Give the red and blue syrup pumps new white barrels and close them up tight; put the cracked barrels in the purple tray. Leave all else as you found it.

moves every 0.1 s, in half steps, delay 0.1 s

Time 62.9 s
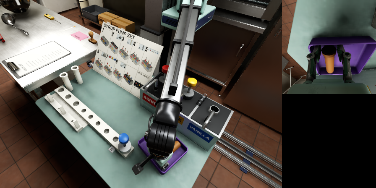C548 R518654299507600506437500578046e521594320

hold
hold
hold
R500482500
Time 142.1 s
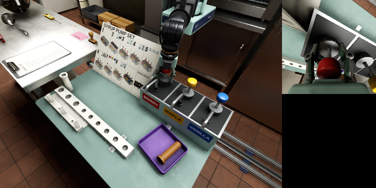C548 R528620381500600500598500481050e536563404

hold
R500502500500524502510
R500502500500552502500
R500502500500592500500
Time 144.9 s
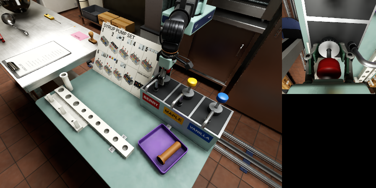C548 R528620381500600500462500407051e537563404

R500498500500348500500
R500498500500348500500
R500498500500348500500
R500498500500348500500
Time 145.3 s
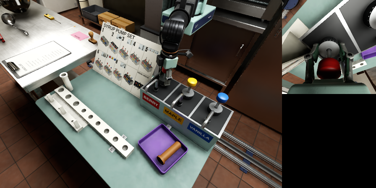C548 R528620381500600500547500412051e537563404

R500498500500352500500
R500500500500374500500
R500500500500402500500
R500500500500440500500
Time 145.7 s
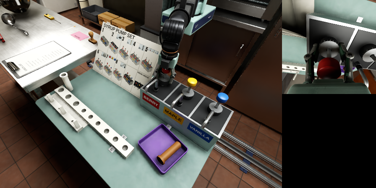C548 R528620381500600500595500469051e537563404

R500500500500470500500
hold
hold
hold
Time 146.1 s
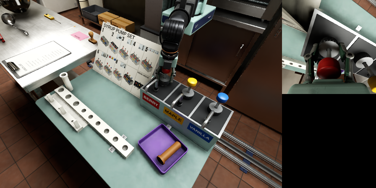C548 R528620381500600500598500481051e537563405

R500500500500522500510
R500500500500548500500
R500500500500586500500
R500500500500614500500
R500500500500632500500
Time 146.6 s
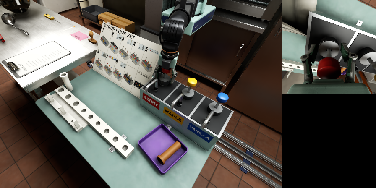C548 R528620381500600500588500452061e537563404

R500500500500638500500
R500500500500640500500
R500500500500640500500
R500500500500640500500
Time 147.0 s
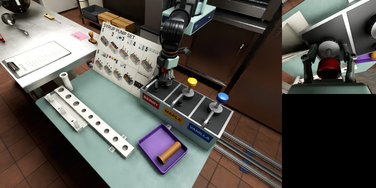C548 R528620381500600500527500404061e537563404

R500500500500640500500
R500500500500642500500
R500500500500642500500
R500500500500642500500
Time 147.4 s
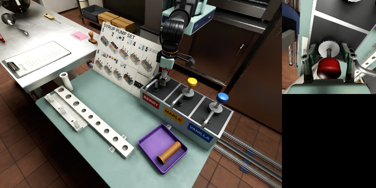C548 R528620381500600500448500414061e537563404

R500500500500636502500
R500500500500618502500
R500500500500592502500
R500500500500556500500
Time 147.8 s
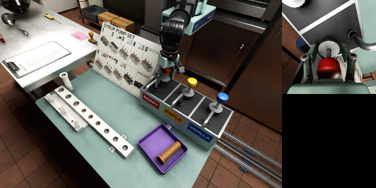C548 R528620381499600500402500479061e537563404

R500500500500524500479
R500500500500486500500
R500498500500454500500
R500498500500416500500
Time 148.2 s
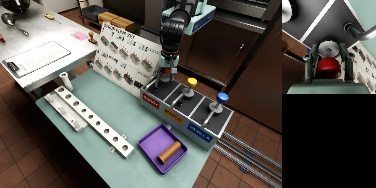C548 R528620381500600500402500480051e537563404

R500498500500386500500
R500498500500368500500
R500498500500362500500
R500498500500360500500
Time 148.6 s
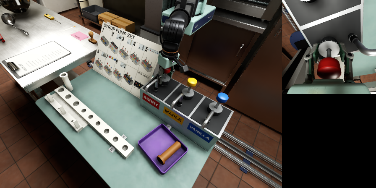C548 R528620381499600500430500428051e537563405

R500498500500360500500
R500498500500358500500
R500498500502358500500
R500498500502358500500
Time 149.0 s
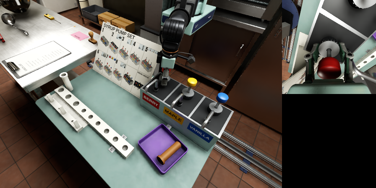C548 R528620381500600500504500400051e537563405

R500498500502360500500
R500498500500360500500
R500498500500364500500
R500498500500382500500
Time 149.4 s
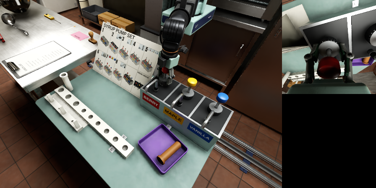C548 R528619381500600500576500435051e537562405

R500498500500408500500
R500494500500442500500
R500490500
hold
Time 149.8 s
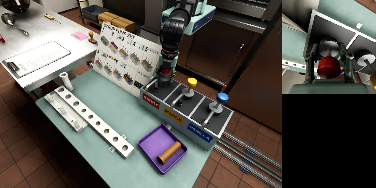C548 R528619381500600500598500480051e537562405

hold
hold
R500498500
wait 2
R500480500
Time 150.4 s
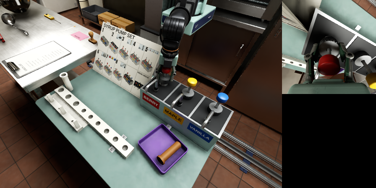C548 R528618381500600500598500482051e537561405

R500456500
R500416500
R500388500
R501372494500500498500
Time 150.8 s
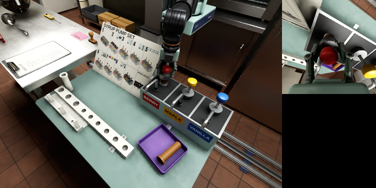C548 R528607381500600500598500482051e537552405

R500374484501500494500
R494396447500500484500
R484426405498500473500
R465468372497500470500
